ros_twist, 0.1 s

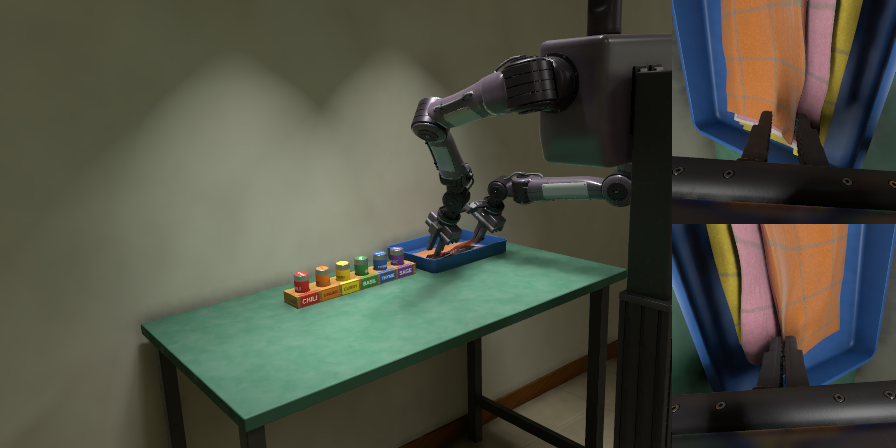R 604 -169 871, 50 0 -86, 86 0 50, 2. L 605 20 871, 50 0 -86, -86 0 -50, 23. Base. Camera -789 1275 1412, 82 -53 -23, -55 -83 -6

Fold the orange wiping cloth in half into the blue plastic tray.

right_twist: {linear: {x: 0.000, y: 0.000, z: 0.000}, angular: {x: 0.00, y: 0.00, z: 0.00}}
right_gripper: {position: 0.024}
left_twist: {linear: {x: 0.000, y: 0.000, z: 0.000}, angular: {x: 0.00, y: 0.00, z: 0.00}}
left_gripper: {position: 0.024}
cmd_vel: {linear: {x: 0.000, y: 0.000}, angular: {z: 0.00}}
